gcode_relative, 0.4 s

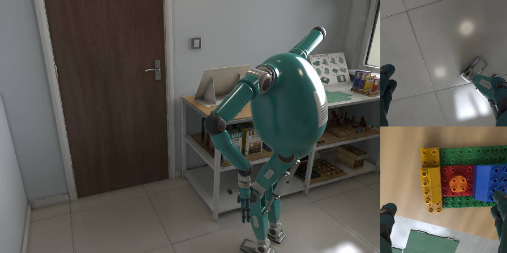R 208 -608 876, -1 0 -100, 98 -18 -1, 126, tips 0 -75 146, 12 74 147, -12 74 147. L -8 395 521, 0 -1 -100, 67 -75 1, 126, tips 0 75 145, 12 -74 147, -12 -74 147. Base. Camera -546 1545 1480, 56 -74 -38, -80 -60 0

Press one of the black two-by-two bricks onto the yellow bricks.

T1 G91 G1 X21.4 Y48.0 Z1.3 A0.0 B-0.1 C5.2 S103.5
T1 M100 (thumb) 0.0 14.6 -0.5
T1 M100 (index) 0.0 -15.9 -0.5
T1 M100 (middle) 0.0 -15.0 -0.5
